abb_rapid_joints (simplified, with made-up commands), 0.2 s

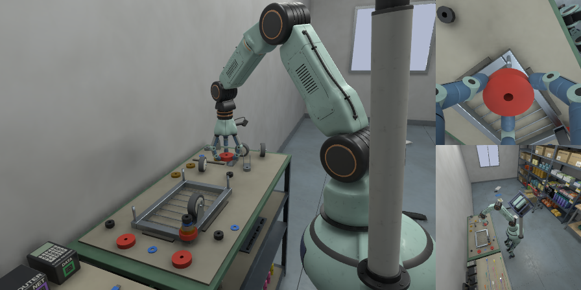R joints 30 24 103 4 48 -145, 417 -239 180, 0 0 -100, -39 92 0, 52, tips 0 -34 146, 30 17 146, -30 17 146. Torso joints 301. Base. Camera 15 738 607, 38 -86 -34, -92 -39 -4
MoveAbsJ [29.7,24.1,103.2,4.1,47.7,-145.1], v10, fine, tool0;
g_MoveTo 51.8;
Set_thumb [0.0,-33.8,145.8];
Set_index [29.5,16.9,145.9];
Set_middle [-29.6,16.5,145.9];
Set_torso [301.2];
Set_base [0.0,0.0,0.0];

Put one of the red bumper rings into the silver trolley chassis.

MoveAbsJ [29.5,26.0,104.4,4.3,44.7,-145.4], v150, fine, tool0;
g_MoveTo 36.8;
Set_thumb [0.0,-22.8,142.5];
Set_index [14.5,8.3,140.5];
Set_middle [-14.2,8.2,140.5];
Set_base [-0.2,0.0,0.0];
